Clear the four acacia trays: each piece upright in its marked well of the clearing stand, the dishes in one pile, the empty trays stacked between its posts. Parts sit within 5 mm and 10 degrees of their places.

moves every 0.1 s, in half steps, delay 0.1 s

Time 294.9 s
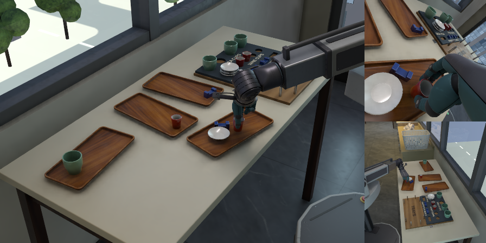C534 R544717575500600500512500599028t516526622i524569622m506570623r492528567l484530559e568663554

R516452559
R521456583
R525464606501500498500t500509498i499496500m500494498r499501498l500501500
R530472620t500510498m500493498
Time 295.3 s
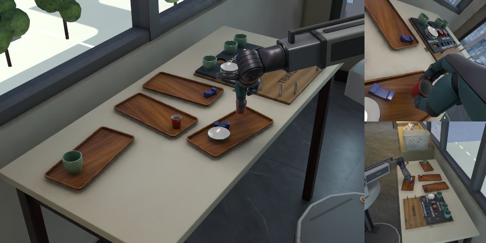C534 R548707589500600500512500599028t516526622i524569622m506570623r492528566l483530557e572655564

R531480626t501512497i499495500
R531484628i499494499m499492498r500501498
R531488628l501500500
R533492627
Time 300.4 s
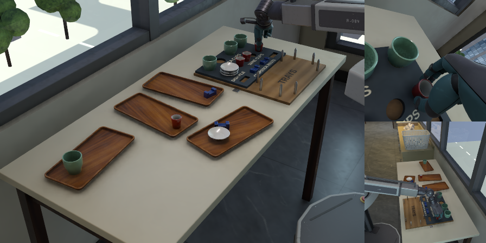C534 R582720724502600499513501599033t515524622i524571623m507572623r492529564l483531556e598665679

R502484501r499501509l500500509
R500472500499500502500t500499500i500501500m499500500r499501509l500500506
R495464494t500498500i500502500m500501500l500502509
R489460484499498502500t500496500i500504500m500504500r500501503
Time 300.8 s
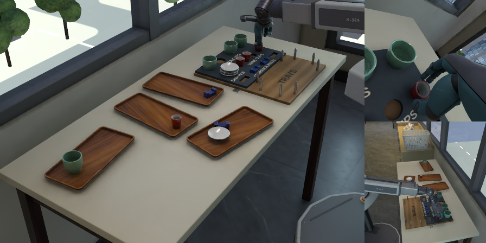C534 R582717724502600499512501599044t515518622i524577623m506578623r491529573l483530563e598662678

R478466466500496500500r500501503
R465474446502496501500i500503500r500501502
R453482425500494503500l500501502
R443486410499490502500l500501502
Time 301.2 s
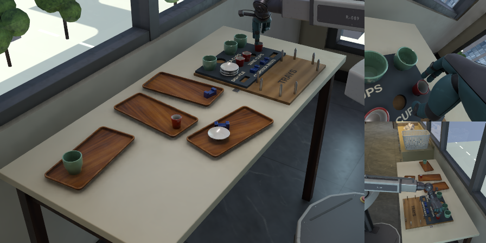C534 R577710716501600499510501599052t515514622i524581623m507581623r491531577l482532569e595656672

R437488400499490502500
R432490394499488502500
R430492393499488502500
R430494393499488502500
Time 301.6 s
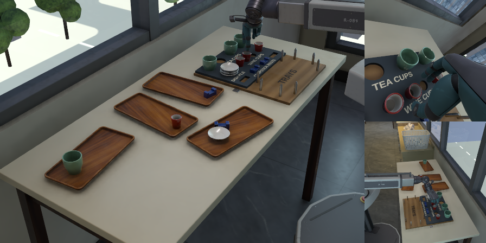C534 R562707692500600500502500600052t515514622i524581623m507582623r491531578l482532570e585653649

R430496393497486500500
R432498394497486500500
R430498393499486502500
R430498393500486500500
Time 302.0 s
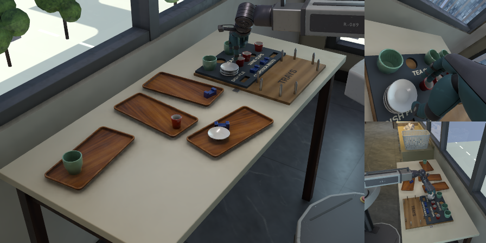C534 R549706672500600500494500600052t515514622i524581623m507582623r491531578l482532570e577653635

R430500393497486500500
R430502393497486500500
R430500393499486502500
R430500393499488502500
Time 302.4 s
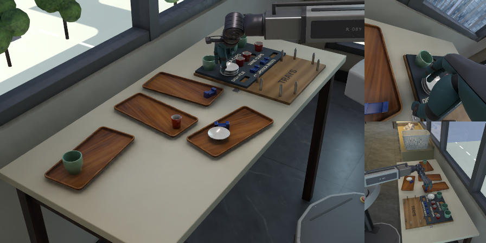C534 R532706645500600500482500598052t515514622i524581623m507582623r491531578l482532570e563653611

R430502393497488500500
R430502393497486500500
R432502394497486500500
R429502395499488502500
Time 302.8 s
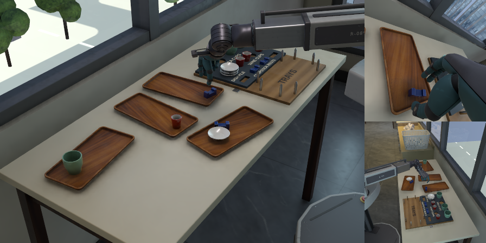C534 R519706624500600500474500597052t515514622i524581623m507582623r491531578l482532570e554653597

R431502396499488502500
R434504398500488500500
R441504408498490499500
R449506422497492500500
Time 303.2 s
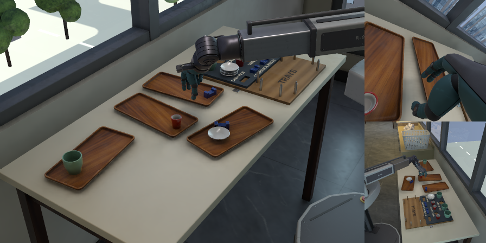C534 R504707601500600501466500594052t515514622i524581623m507582623r491531578l482532570e542654578

R458508439499494502500
R468510453499496502500
R482516471
R491520488
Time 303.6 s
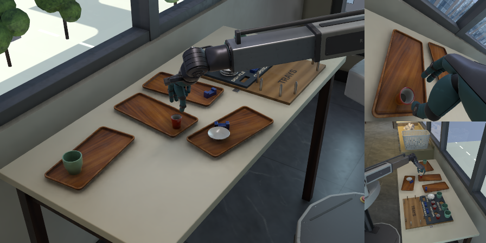C534 R494709587500600500462500592052t515514622i524581623m507582623r491531578l482532570e533655566

R497512498
hold
hold
hold
R502510504500498500500
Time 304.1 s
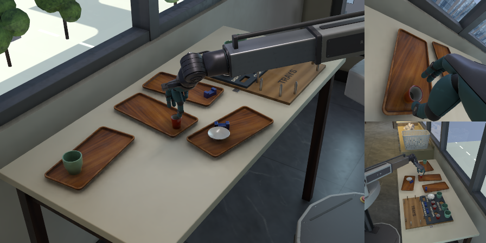C534 R493711585500600500462500592052t515514622i524581623m507582623r491531578l482532570e532658565

R502522504t500501500i500497500m500498500
R500528503t500504500i500493500m500495500
R502530501m500495500
R502530501i500495500m500495500
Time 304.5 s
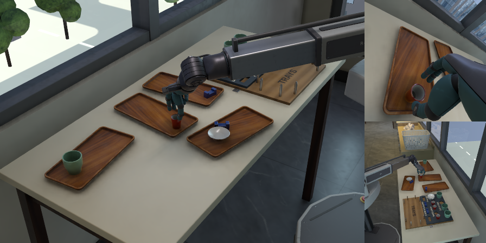C534 R493715585500600500461500592049t515515622i524578623m506579623r491531578l482532570e532661565

R500524503i500496500m500495500
R500516503t499501500m500496500
R500512503t499502500m500497500
Rt500504500
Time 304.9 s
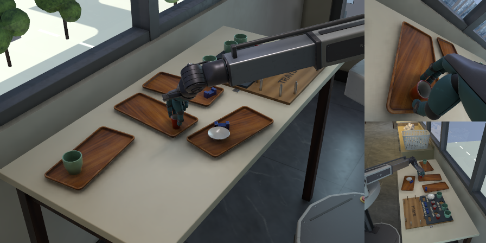C534 R493721585500600500461500592039t515518622i524572623m506573623r491531578l482532570e532666565

Rt500505500
Rt500504499i499499500m500497499
Rt500501500i500501500m500499500
Rt500503500i500497500m500496500
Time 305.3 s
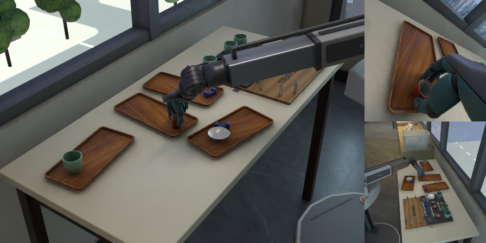C534 R493722585500600500461500592034t515523622i524571623m506571623r491531578l482532570e532667565

Rt500504500m500496500
Rt500499500m500498500
Rt500499500i500497500m500501500
Ri500497500
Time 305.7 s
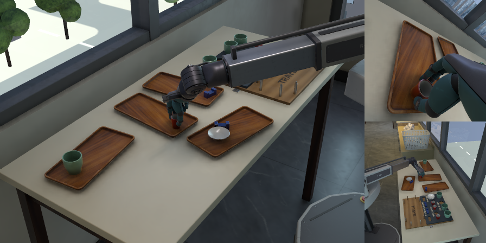C534 R493722585500600500461500592031t515523622i524569623m506569623r491531578l482532570e532667565

Ri500497500
Rt500504499i499500500m500498499
Rt501509498i499498500m500495499r500499497l501500498
Rt501508498i500499499m500496499r500499496l501499496
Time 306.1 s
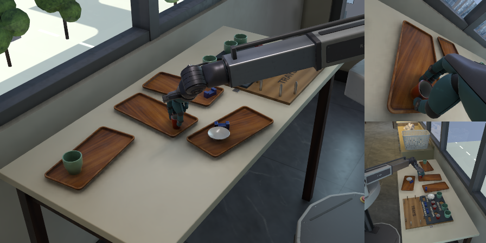C534 R493722585500600500461500592031t515522622i524567623m506570623r491531578l482532570e532667565

Ri500497499r500499496
Rt500507499i500496499m500496499r500499496l501499496
Rt500508498m499495498r500499496l501500496
Rt500509498r500499496l501500496
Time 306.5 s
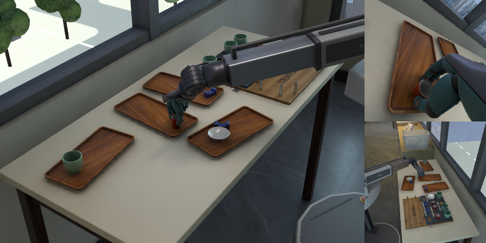C534 R493722585500600500461500592029t515524622i524568623m507569623r491530574l483531565e532667565

R502496504t501510498i499495499m500494498r500499496l501500496
R502484504r500499496l501500496
R505468506r500499496l501500496
R513460520r500499496l500500497
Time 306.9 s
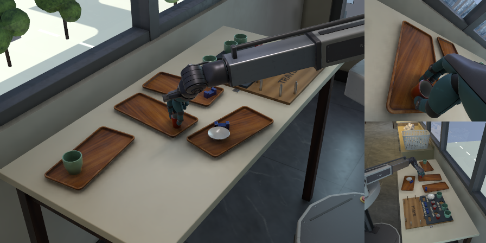C534 R493720585500600500461500592028t515524622i524567622m506568622r492529569l483531560e532666565

R521458538t501511497r500500496
R536464562
R550470580r500500497
R561474598t501512497i499495499m499494498r500501497
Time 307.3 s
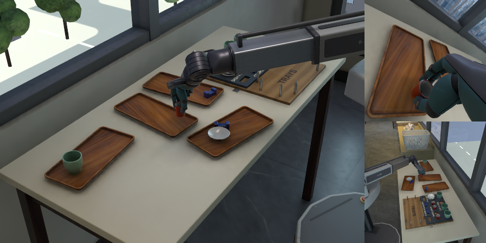C534 R498712592500600500461500592028t515524622i524567622m507568622r492528566l483531557e537658571

R567478607t501513497i499494499m499493498
R569484611
R571490613
R569492614
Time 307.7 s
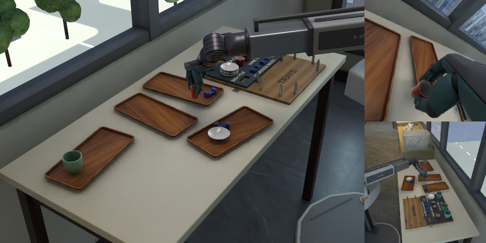C534 R512708614500600499461501592028t515525622i523567623m506568622r492529564l483531556e551654590

R571494615
R571496613
R571496613
R569498614
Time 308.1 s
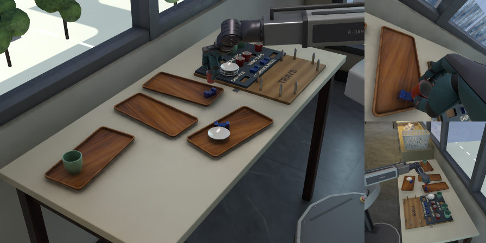C534 R529706641500600499460501592028t515525622i523567623m506568622r492529564l483531556e569653615

R571498615
R569500614
R571500613
R571500613
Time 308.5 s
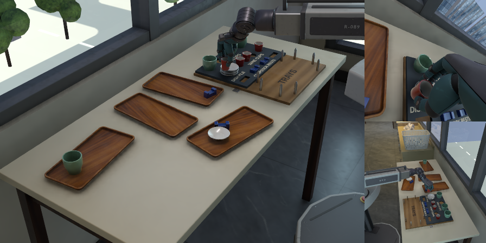C534 R544706665500600499460501592028t515525622i523567623m506568622r492529564l483531556e583653635

R571500613
R569500614
R569500614
R564500605
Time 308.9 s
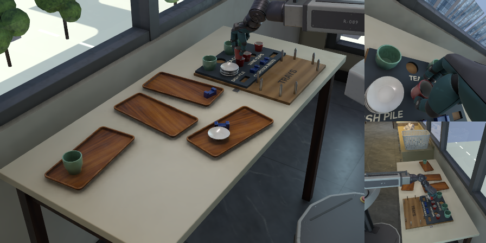C534 R557706686500600499460501592028t515525622i523567623m506568622r492529564l483531556e592653649

R558500593
R549504579
R540510563
R528526543
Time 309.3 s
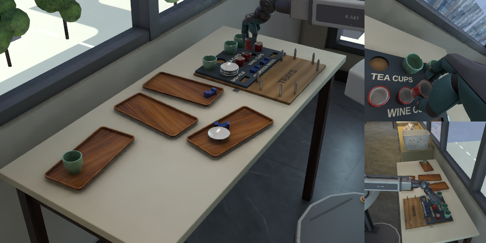C534 R570707707500600499461501592028t515525622i523567623m506568622r492529564l483531556e603654668

R517538528
R508538516
R502530507
R502518501t500512497
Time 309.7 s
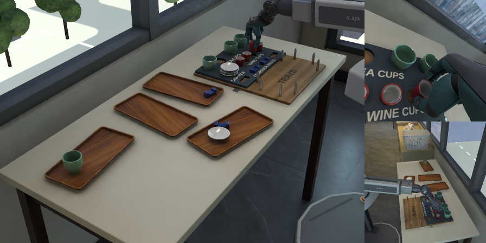C534 R573713713500600500461500592028t515525622i523567623m506568622r492529564l483531556e605659671

hold
hold
hold
R500502503
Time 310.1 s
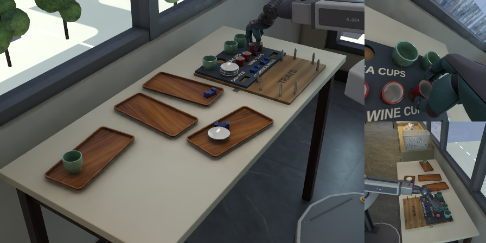C534 R574716713500600500461500592028t514525622i523567623m506568623r492529564l483531556e605661671

R499504502
R500508500501500498500
R502508501
R502510501
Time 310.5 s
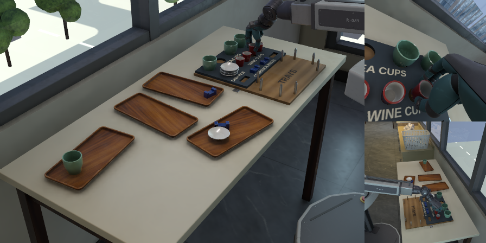C534 R574717712501600500461500592028t514525622i523567623m506568623r492529564l483531556e605662671

R502510501
R502510501
R500508503
R500508503
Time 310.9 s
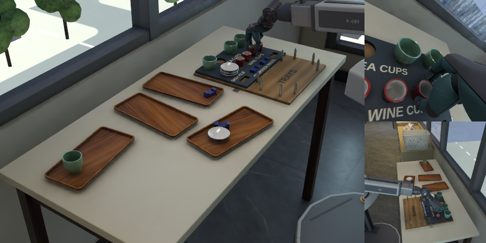C534 R574719712501600500461500592028t514525622i523567623m506568623r492529564l483531556e605663671

R500510503
R502508501
hold
hold
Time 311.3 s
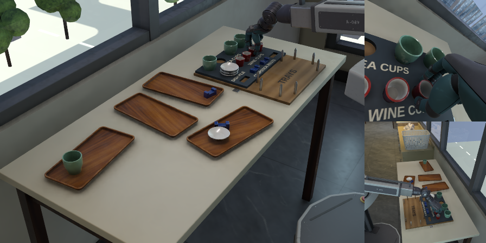C534 R574720712501600501461500592028t514525622i523567623m506568623r492529564l483531556e605665671

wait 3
R499502502
hold
hold
R502502501
hold
Rt501509498i500496500m500495499r500500499
Rt500503500i500499500m500498500
R502500501t500499500i500500499m500501500r499500500
Ri500501500r499500500
Rt500499500r500500499
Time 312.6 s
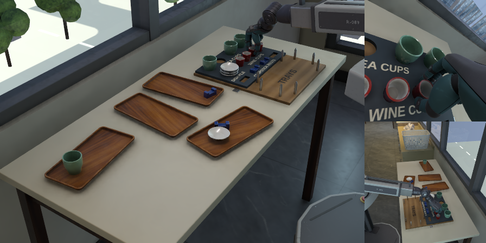C534 R574720712501600501461500592030t514524622i524568623m506569623r492529564l483531556e605665671

Ri500501500m500501500r500500499
Rt500497500i500503500m500503500
R500498503t500494500i500507500m500507500r500500503l500499504
R500494503t501494500i500508500m500507500r500501506l500500505
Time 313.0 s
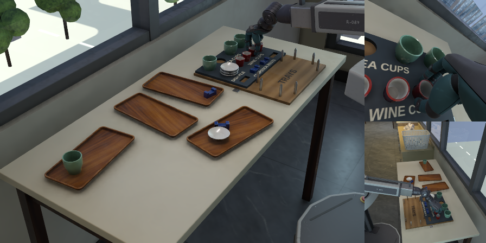C534 R574720712501600500461500592033t514522622i524569623m506571623r492529564l483531556e605665671

R500484503i500506500m500505500l500501509
R500472500t501501500i500501500m501500500l500500506
R496464492t500499500i500503500m500502500r499501503l500500506
R492464481497500500500t500495500i500506500m500506500r499501503l500500505
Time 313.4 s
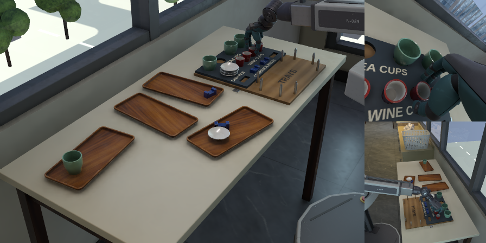C534 R573716712501600500461500592044t515517622i524577623m506577623r492530571l482531564e604660670

R483470462t500491500i500509500m500509500r499501503
R474480441500498500500t500489500i500510500m500511500r500501503
R464486418500496500500t500489500i500511499m500511500r500501503l501501502
R457488400499494502500t500489500i500510498m500511500r500500502
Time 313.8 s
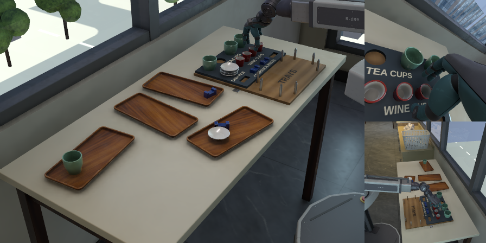C534 R569710702501600500460500592066t515507622i524588623m506588623r491531576l482531569e601656659

R454490388499494502500t500491500i500508498m500509500
R453494382499494502500m500505500l500501501
R454496381497492500500
R453496380497492500500l500501501
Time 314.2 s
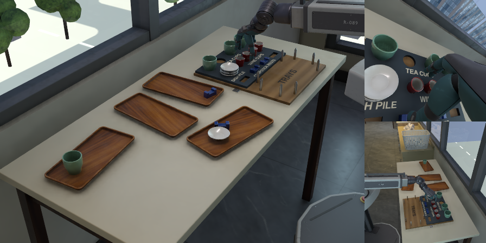C534 R560708681500600500457500590085t515497622i524597621m506598623r491531578l482532570e597655644

R455498379497494500500
R455498379499494502500
R457500378499492502500
R458500376497492500500
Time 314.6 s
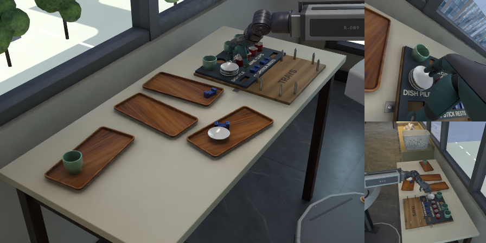C534 R550708654500600501452499588087t514496622i524598621m506598623r491531578l482532570e590654623

R459500377497492500500
R461500376498492499500
R462502377498492499500
R462502377497492500500
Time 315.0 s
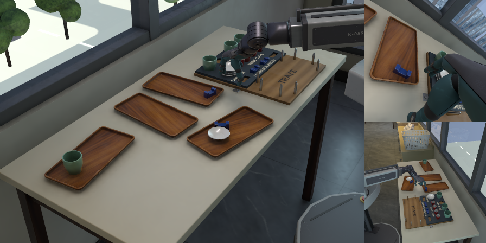C534 R542708627500600501447499585087t514496622i524598621m506598623r491531578l482532570e584654603

R463502375497492500500
R466502375497494500500
R468504376497494500500
R468504379497492500500
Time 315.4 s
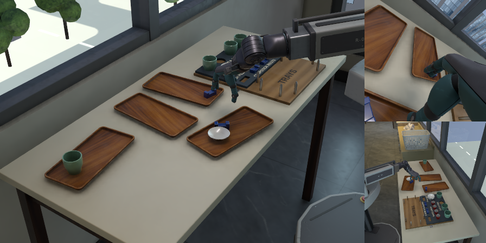C534 R534708600500600501443499582087t514496622i524598621m506598623r491531578l482532570e578655582

R473506390
R476506405498496499500
R482508424498496499500
R488512443
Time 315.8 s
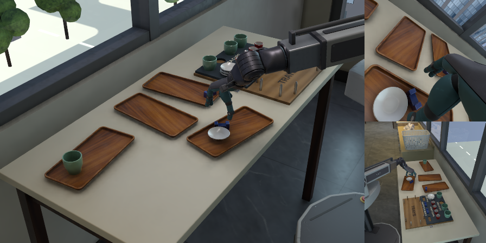C534 R527709574500600501440499580087t514496622i524598621m506598623r491531578l482532570e571656559

R492518467497498500500
R496520485
R498512496
hold
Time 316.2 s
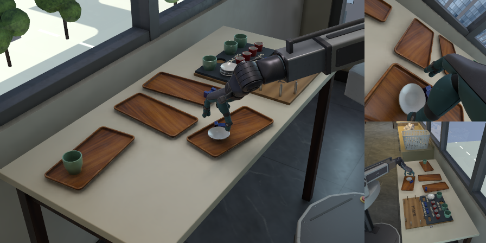C534 R526713567500600500439500579087t514496622i524598621m506598623r491531578l482532570e570659555

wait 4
R500498503
hold
hold
R505508504
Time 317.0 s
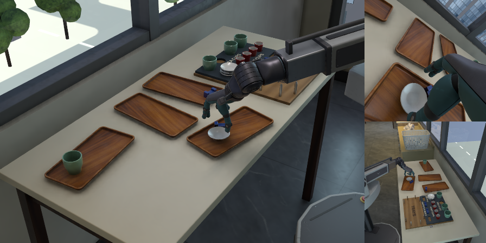C534 R526713567500600500439500579087t514496622i524598621m506598623r491531578l482532570e570659555

R509520504t501501500i500498501m500499500
R510530503t501505500i500495501m500495500
R509532502t500508500m500492500
R505528504t500505500i500497501m500496500
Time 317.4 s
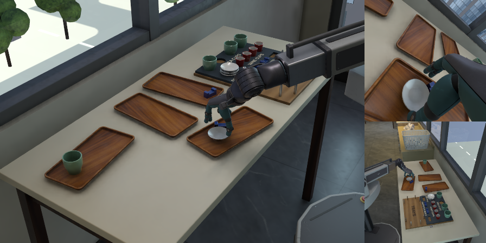C534 R527718567500600500439500579080t515499622i524594622m506595623r491531578l482532570e571662555

R502524504t500504500i500497501m500495500
R500518503t500503500i500495501
R502512501t500503500
Ri500499500
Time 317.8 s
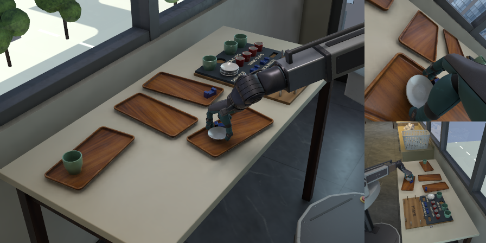C534 R528723567500600500439500579069t515505622i524589623m506589623r491531578l482532570e571667555

Rt500506500i500498500m500496500r500499497l501500498
Rt500512500i499495501m500493500r500499496l502499496
Rt500512499m500493499r500499496
Rt501514499i499492501m500491499r500499496l502500496
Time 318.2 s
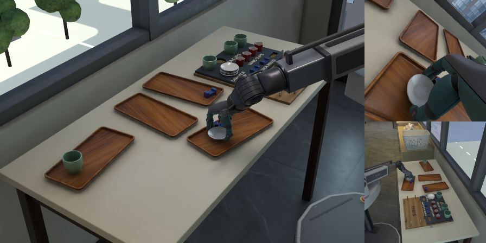C534 R528723567500600500439500579065t515508622i524588623m506588623r492530575l483531567e571667555

R500500503r500499496l502500496
Rr500499496l501499496
Ri500494500m500492499r500499496l500499496
Rt500514499r500499496l500499496
R500496503r500499496
